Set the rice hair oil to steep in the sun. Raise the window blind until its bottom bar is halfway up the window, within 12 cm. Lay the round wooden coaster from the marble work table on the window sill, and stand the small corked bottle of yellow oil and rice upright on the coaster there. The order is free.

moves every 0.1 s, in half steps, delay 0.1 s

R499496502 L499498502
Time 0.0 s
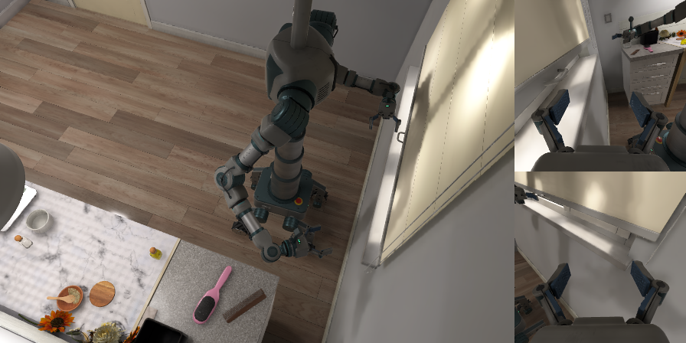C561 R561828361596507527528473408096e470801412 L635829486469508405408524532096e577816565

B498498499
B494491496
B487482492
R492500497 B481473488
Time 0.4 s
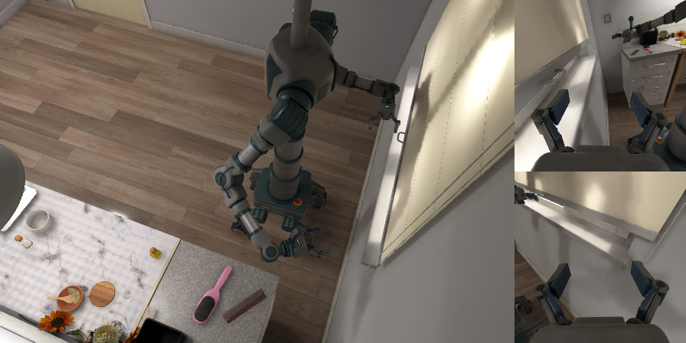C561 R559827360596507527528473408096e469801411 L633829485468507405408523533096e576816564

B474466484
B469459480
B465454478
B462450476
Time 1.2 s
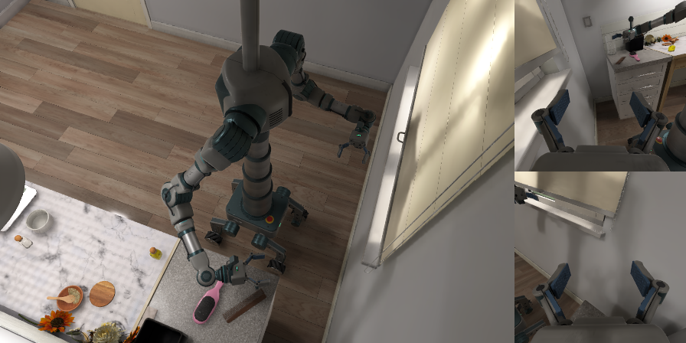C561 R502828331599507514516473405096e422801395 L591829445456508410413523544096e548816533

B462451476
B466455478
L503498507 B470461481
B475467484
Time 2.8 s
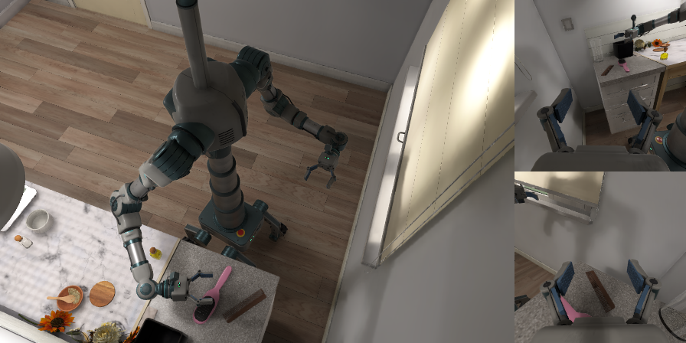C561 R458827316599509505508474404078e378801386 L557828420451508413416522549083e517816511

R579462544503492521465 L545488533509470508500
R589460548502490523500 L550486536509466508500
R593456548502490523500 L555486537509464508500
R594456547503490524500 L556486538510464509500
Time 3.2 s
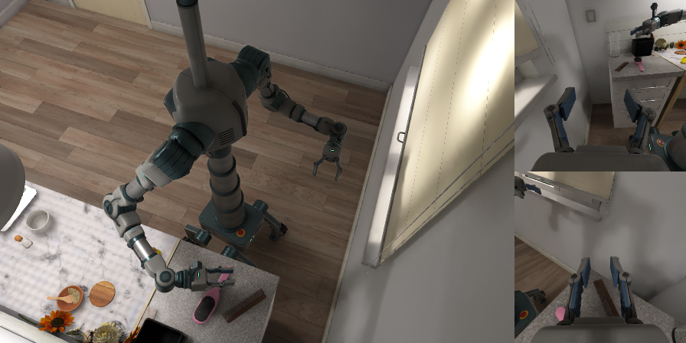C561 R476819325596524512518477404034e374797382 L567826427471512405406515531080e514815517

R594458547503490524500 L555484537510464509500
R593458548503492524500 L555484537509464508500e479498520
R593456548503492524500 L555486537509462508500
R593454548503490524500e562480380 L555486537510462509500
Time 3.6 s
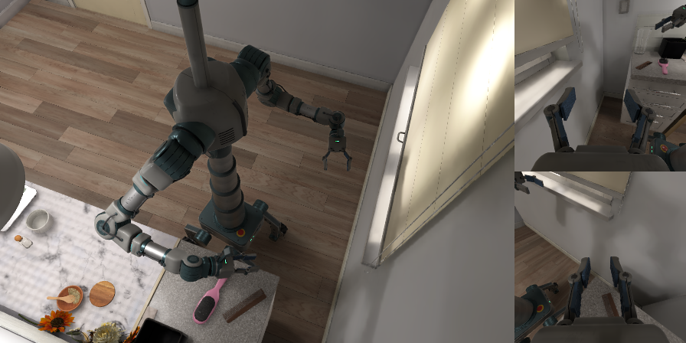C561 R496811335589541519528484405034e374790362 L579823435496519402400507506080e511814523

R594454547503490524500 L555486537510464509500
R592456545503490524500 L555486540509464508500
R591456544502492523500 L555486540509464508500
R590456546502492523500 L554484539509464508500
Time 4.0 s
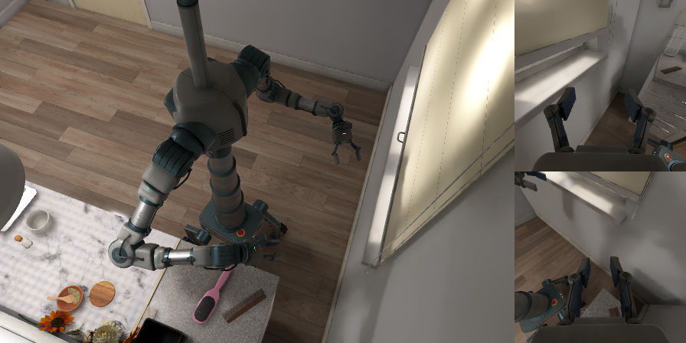C561 R516803345579555527537492408034e391788337 L591821442521527406402501479080e508812527

R582458543503492521500 L554484539510464509500e502496508
R572462536502492518500 L552486540512464508500
R550472526501494513500 L552484540510464507500
R529482517502496508500 L552484540509462508500
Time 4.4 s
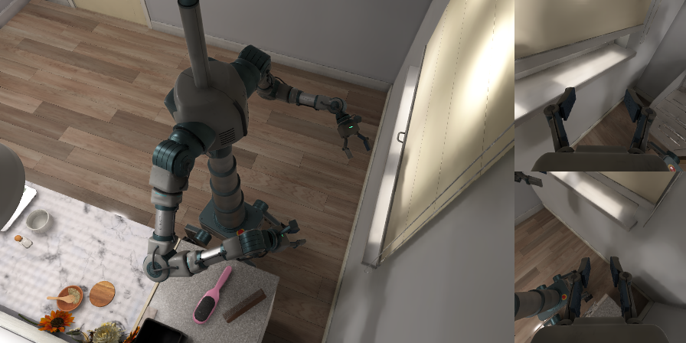C561 R533795353569565532543499410034e419791327 L603818450542536417411498454080e509811530

R512490508 L552484537509462508500
L550484536510464509500
L550484536510464509500
L550484536512464508500
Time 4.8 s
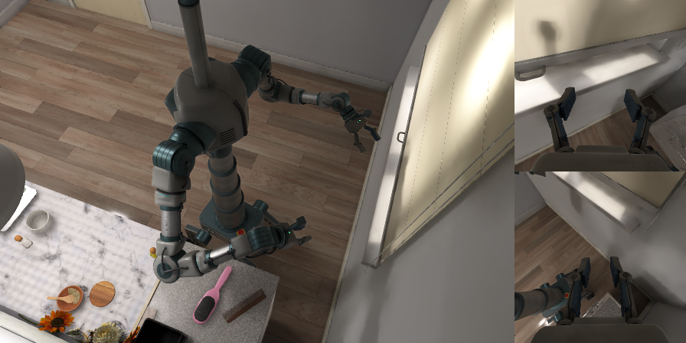C561 R536794354567567533544500410034e427791326 L615815458560545434427496431080e512812527

L552486537512464508500
L550486536510464509500
L544486532509468508500
L535488526508474506500
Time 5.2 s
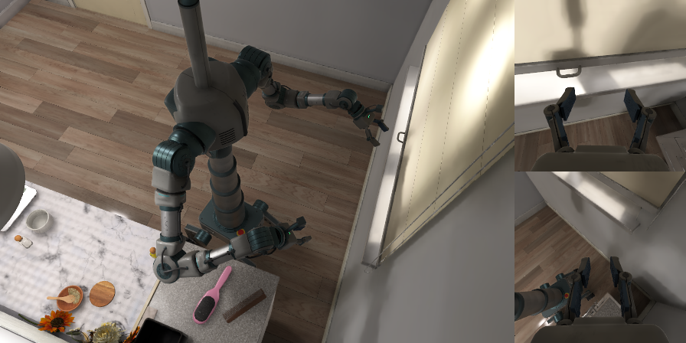C561 R536794354567567533544500410034e427791326 L627813466572553455448498415080e517813519

L525492520507482504500
L514494512505488503500
L506496506
L499496502500498500500
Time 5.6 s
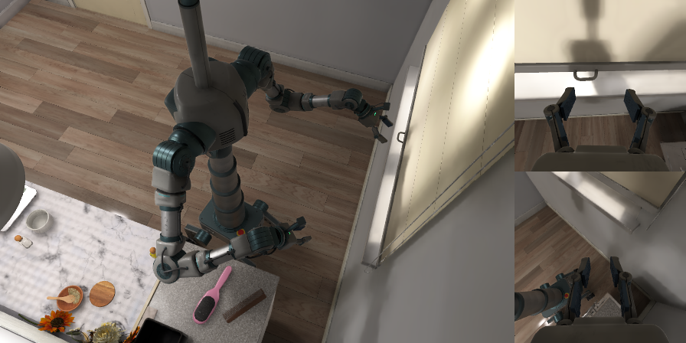C561 R536794354567567533544500410034e427791326 L632812470575557466459500409080e522813514

hold
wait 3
R496496502 L497496501
R496494502 L496496502
L496496502
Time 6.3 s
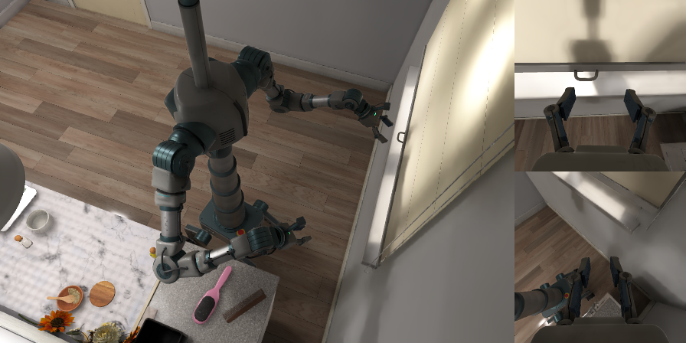C561 R535794354567567533544500410034e427791326 L632812470575557466459500409080e522813514

hold
hold
L511504505
L527512511
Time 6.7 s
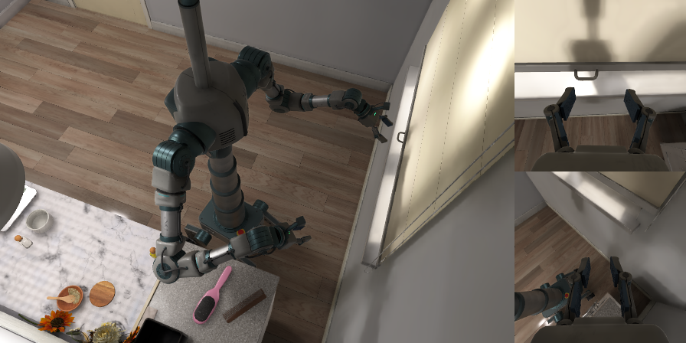C561 R535793354567567533544500410034e427791326 L632812470575557466459500409080e522813514

L543524515
L555530515500498500500
L552530509
L542526499
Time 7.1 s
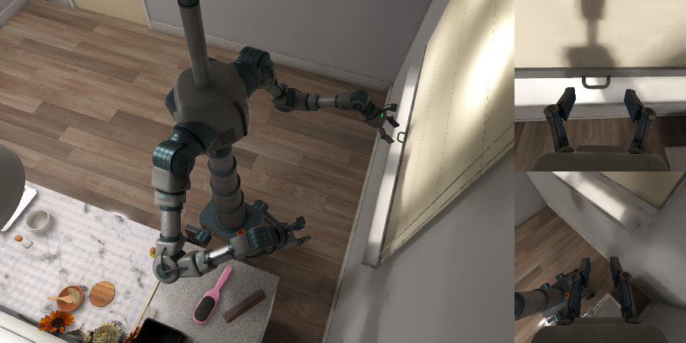C561 R535793354567567533544500410034e427791326 L642818473575557467460500409080e527811513

L528520495
L515510496
L505502496
hold
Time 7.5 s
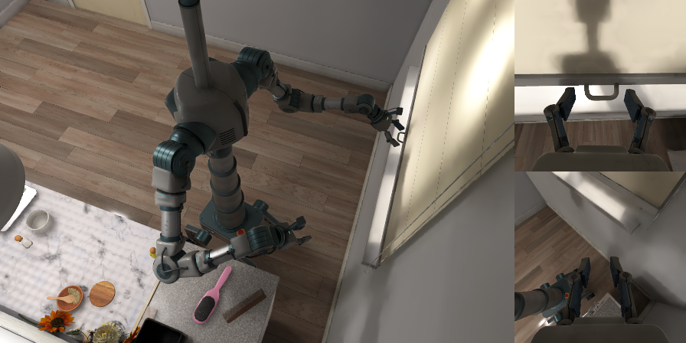C561 R535793354567567533544500410034e427791326 L648822472575557467460500409080e532810511

hold
L497498501
L497498501500500500460
L497496501500500500460
L497496501500500500460
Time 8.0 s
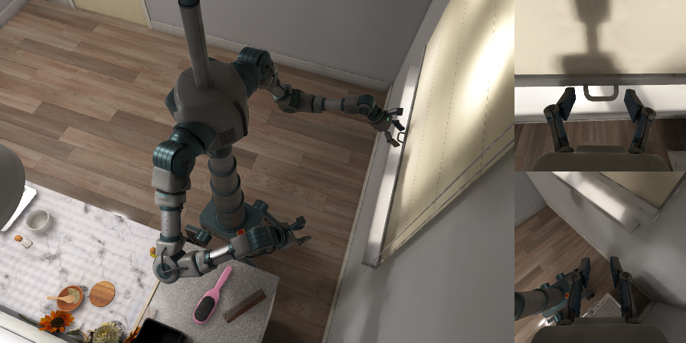C561 R535793354567567533544500410034e427791326 L648822472575557467460500408080e532810511

L497496501500500500460
L497496501500500500460
L499496502500500500490
L499496502500500500490
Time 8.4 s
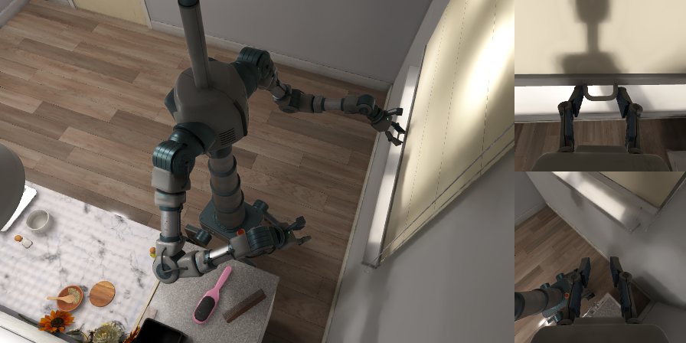C561 R535793354567567533544500410034e427791326 L648822472575557467460500408056e532810511

L499488502500500500490e506498492
L499478502e507498493
L499460502e514494497
L501444503e519490501
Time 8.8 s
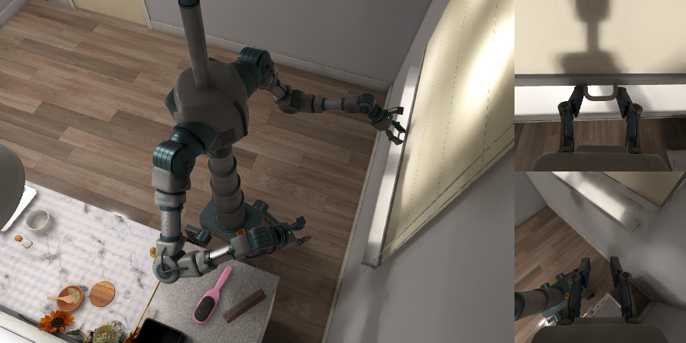C561 R535793354567567533544500410034e427791326 L648819472575558467460500408056e532810510

R496496502 L501422503e526484501
L501406503
L501394503
L502390501
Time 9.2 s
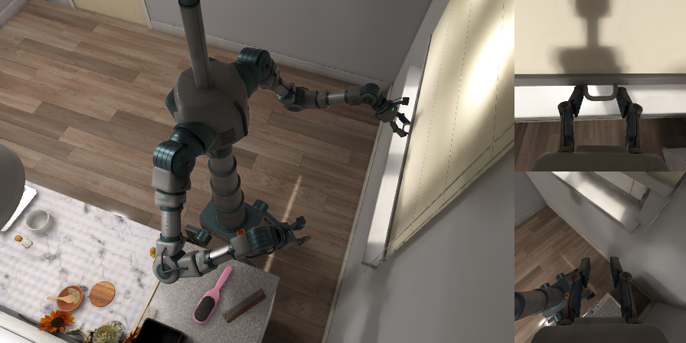C561 R535793354567567533544500410034e427791326 L648803472574558467460500408056e537807511

L502386501499502497500
L502384501e552460494
L502386501e553458490
L502386501e554452491
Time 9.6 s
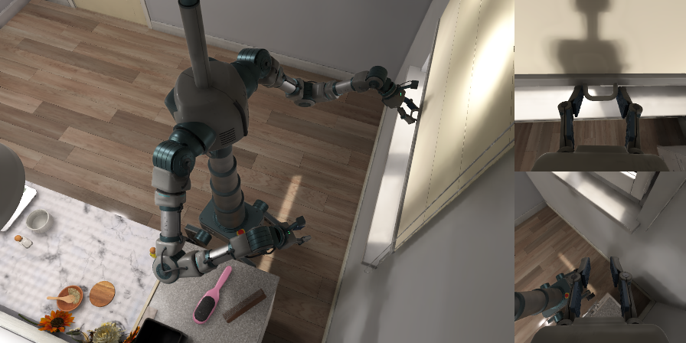C561 R535793354567567533544500410034e427791326 L648781472574558468460500408056e547800511

L502386501e556446492
L502384501e555438496
L502386501e553428514
L502386501e550420519
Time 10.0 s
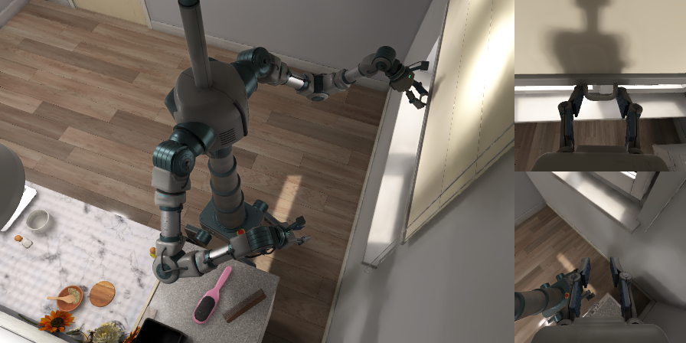C561 R535793354567567533544500410034e427791326 L647758472574558468460500408056e558788510

L502386501e546414521
L500386500e541408525
L502388501e537408517
L501386498499502497500e533406508
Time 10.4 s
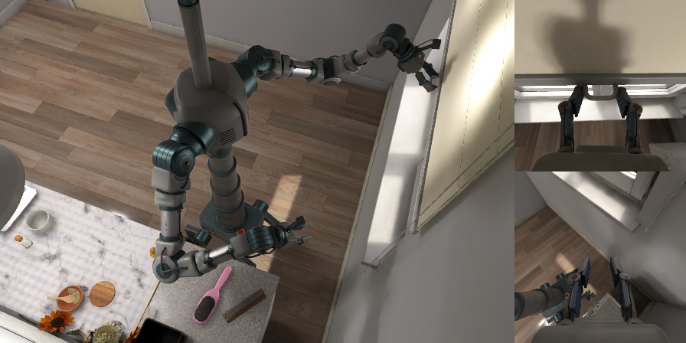C561 R535793354567567533544500410034e427791326 L647735472574558468460500408056e568770515

L501390498e528410502
L501398498e520418499
L501416498e514426500
L501432498
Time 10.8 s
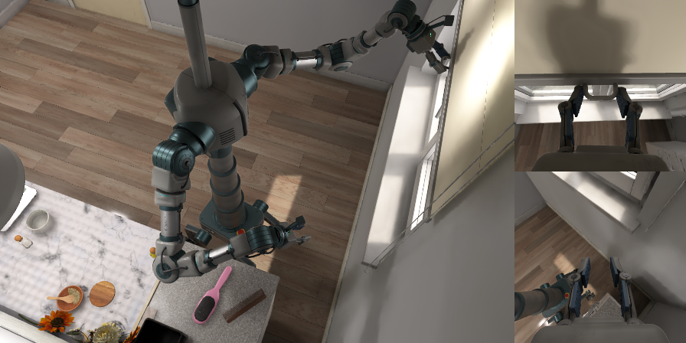C561 R535793355567567533544500410034e427791326 L647713472574558468460500408056e574751516

L501454498
L501468498
L501484498
hold
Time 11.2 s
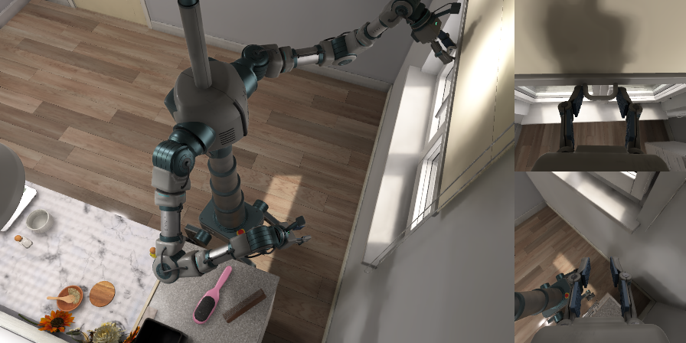C561 R535793354567567533544500410034e427791326 L647705472575558468460500408056e576742514

hold
L498498499500500500500
hold
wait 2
L497496501
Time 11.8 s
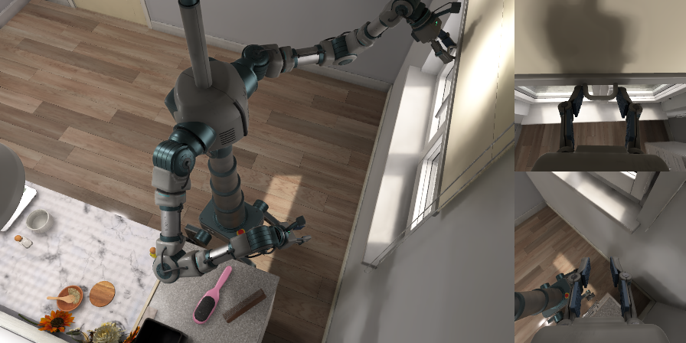C561 R535793355567567533544500410034e427791326 L647705472575558468460500408056e576742514

hold
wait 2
L496496499500500500524
hold
hold
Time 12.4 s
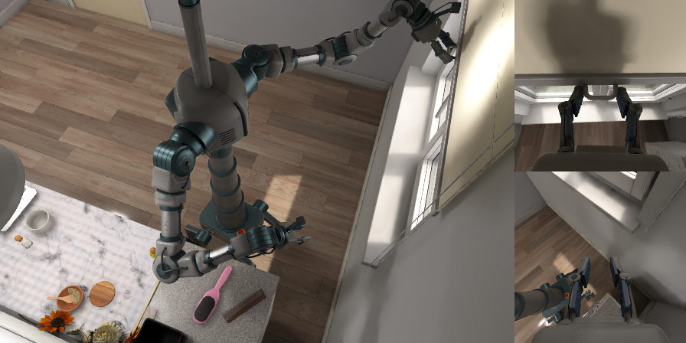C561 R535793354567567533544500410034e427791326 L647705472575558468460500408057e576742514

hold
hold
L492498502
L488498504e495500514
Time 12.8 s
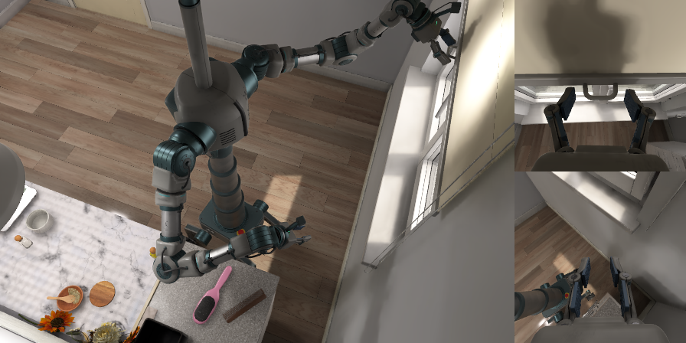C561 R535793354567567533544500410034e427791326 L647705472575558468460500408080e576742514

L473504504500502500500e491504528
L457514500500506500500e488516533
L443532491502510501500e486528532
L436546481501512503500
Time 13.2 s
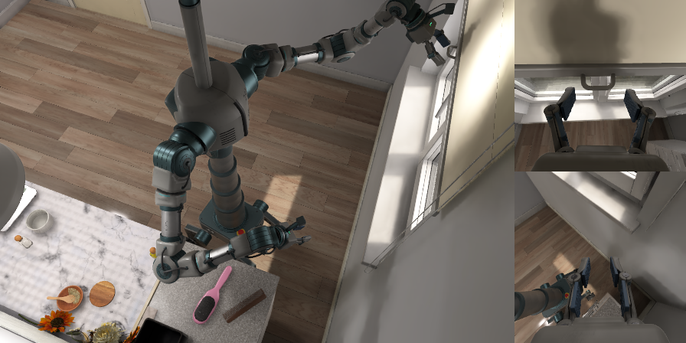C561 R535793354567567533544500410034e427791326 L643707472574558466459500409080e574743520

L434562465502516504500
L435574454502520504500
L436580448502522504500
L438582446502522504500
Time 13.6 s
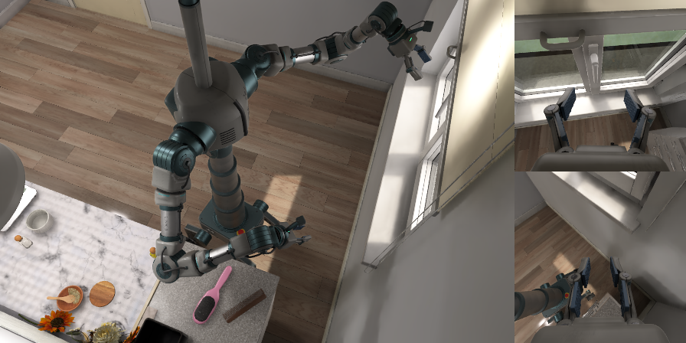C561 R535793355567567533544500410034e427791326 L630720466570559459449501414080e570753526

L438582446502522504500e479558505
L438582446502522504500e478558504
L439584447502522504500e476556503
L438582446502522504500e474552502
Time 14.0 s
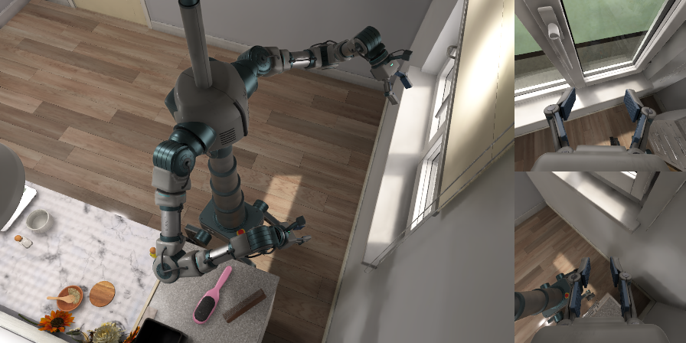C561 R535793355567567533544500410034e427791326 L617738454561561450437501423080e565765529

L436582448502522504500e474552499
L438580449502522501500e472550498
L438582449502522501500
L438580449502522504500
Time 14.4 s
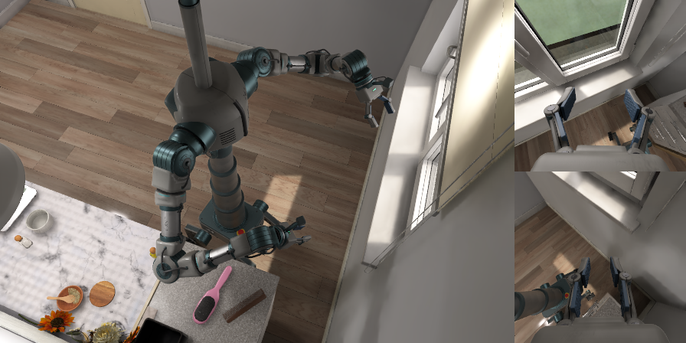C561 R535793354567567533544500410034e427791326 L605756443552563442425501434080e559776530

L438580449502522504500
L439580447503522502500
L440580450503522502500
L441578451502520501500
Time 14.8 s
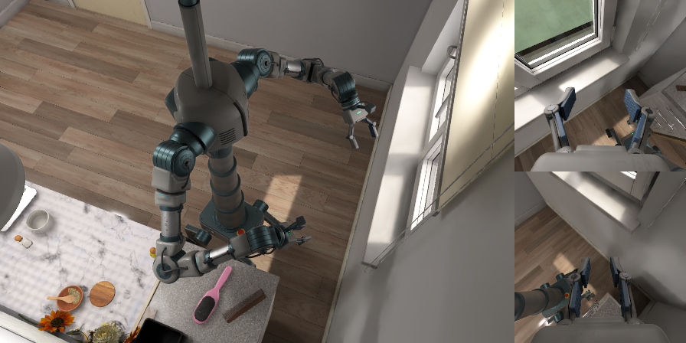C561 R535793354567567533544500410034e427791326 L592774431541565436415501447080e553785528

L445568456501518503500
L454556464501516503500
L467542473502512501500
L480526484
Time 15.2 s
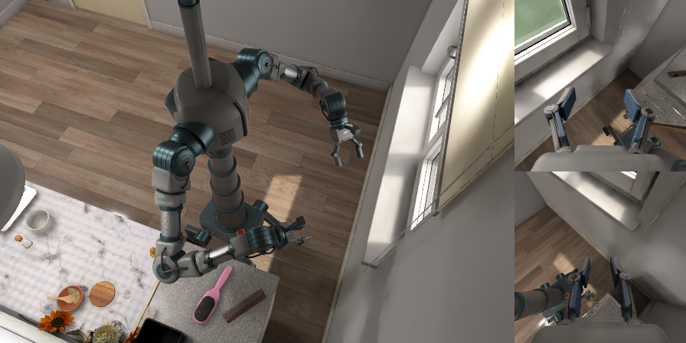C561 R535793354567567533544500410034e427791326 L581790422531567432409500459080e547793526

L487512491500504500500
hold
hold
hold
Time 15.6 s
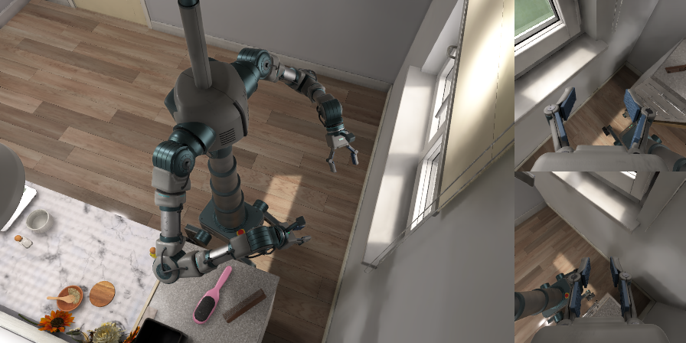C561 R535793354567567533544500410034e427791326 L578794419528567431407500462080e546795525

hold
hold
L499496504
hold
hold
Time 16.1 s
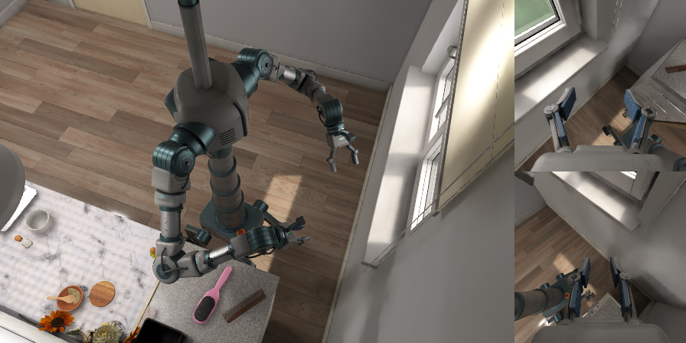C561 R535793354567567533544500410034e427791326 L578794419528567431408500462080e546795525

L499498502
R499502502 L499502502
R499512502e504520505 L499512502e501516498
R499526502e506540506 L499526502e504530498
R499540502e504552508 L497540501e504538501
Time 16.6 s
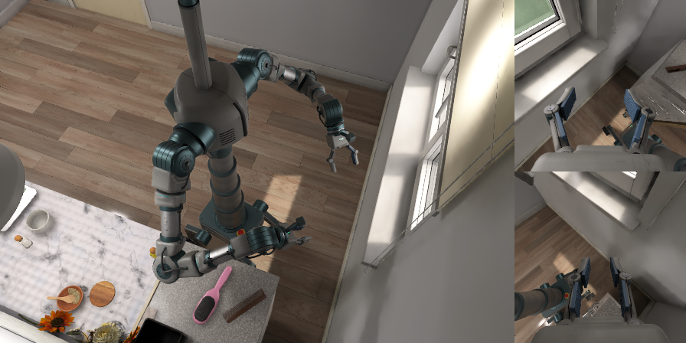C561 R535795354567567533544500410034e427792327 L579795419528567431407500462080e546795525

R499550502e501554510 L497550501e499540504
R497550501e499552509 L499550502e498542503
R497542501e502548504 L499542502e502540501
R498536503e505546503 L499536502e506540499
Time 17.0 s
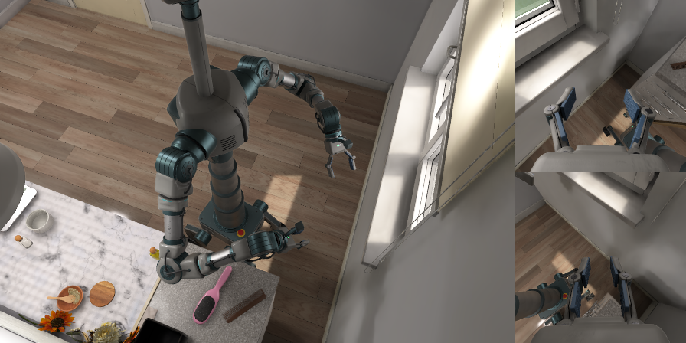C561 R535805354567567533544500410034e427803328 L579806419528567431407500462080e546804526

R499538502e505548503 L497538501e503540499
R499538502e505546503 L499538502e503540499
R499538502e505546503 L499538502e503540499
R499538502e505546503 L499538502e503540499
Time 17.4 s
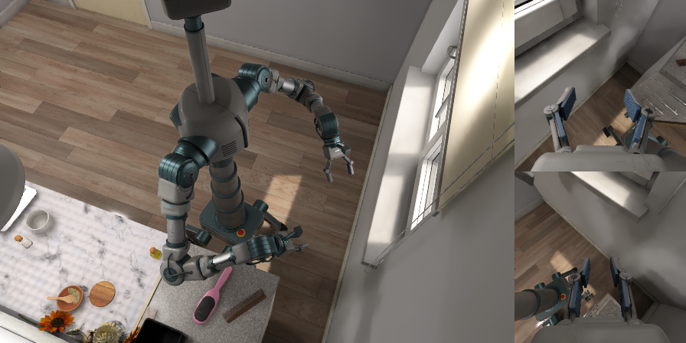C561 R535814354567567533544500410034e427813329 L579815419528567431408500462080e546813526

R497536501e505546503 L497536501e503540499
R497532501e506546502 L497532501e507538497
R498520503e510540499 L499520502e509532497
R499506502e509522501 Le507516497
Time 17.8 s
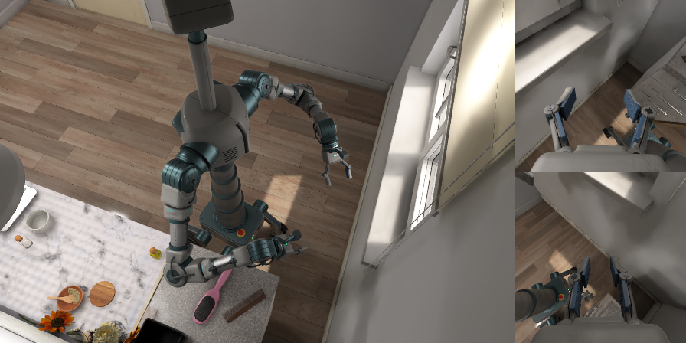C561 R535823354567567533544500410034e428823330 L579823419528567431408500462080e547821527

hold
hold
L496500502
hold
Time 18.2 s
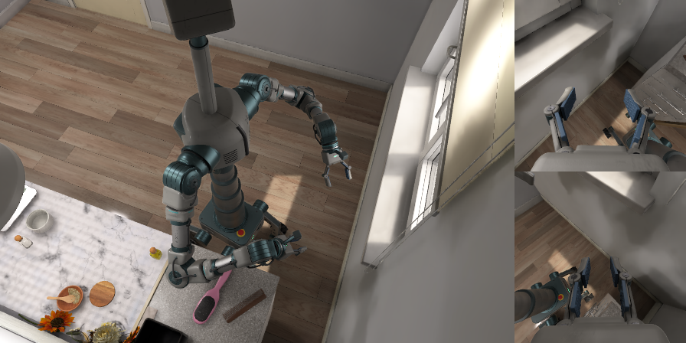C561 R535824354567567533544500410034e429826330 L579824419528567431408500462080e548823526

B500500499
B498501493
B495503482
B491506469
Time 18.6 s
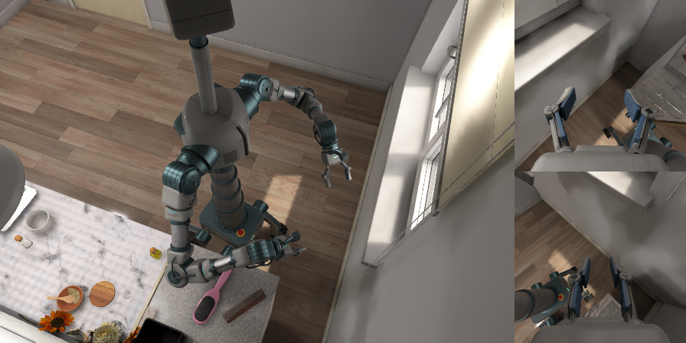C561 R534824353567567532543500410034e428826330 L578824418527567431407500463080e548823526

B488509457
B486511447
B484512439
B482513431
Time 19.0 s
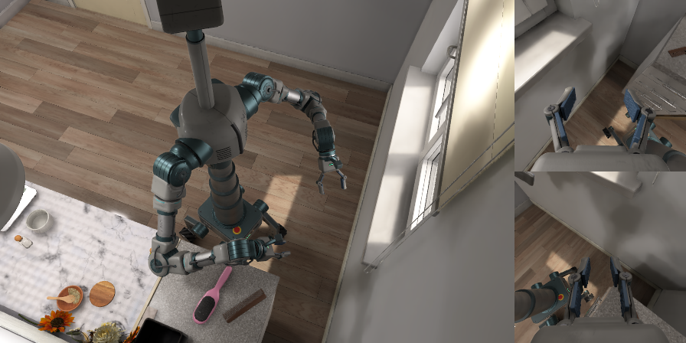C561 R518824350571567523530500405034e413826340 L571824408518567428403500476080e555823520

B480515426
B480516423
B480516422
B480515423
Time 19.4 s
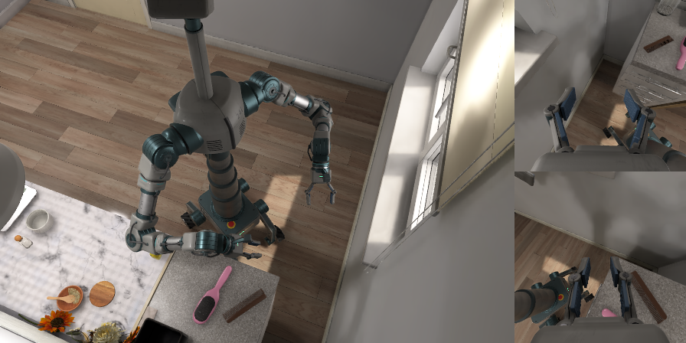C561 R492824349574566506508500400034e388826362 L557824394502567426400500498080e566823508

B480514426
B482513432
B484512439
B486510447
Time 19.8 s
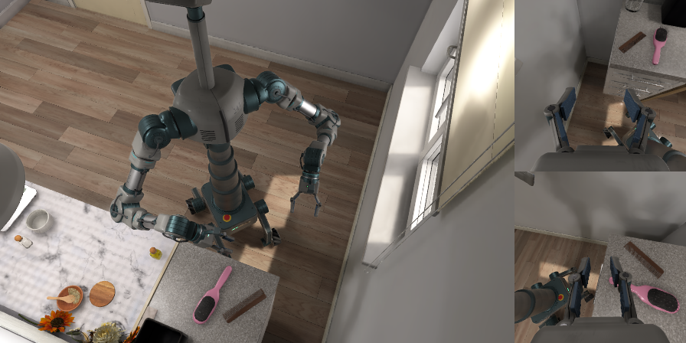C561 R468824354574567490487500401034e368826389 L540824384486567427402500519080e573823492

B489508457
B492506469
B495504482
B498501492
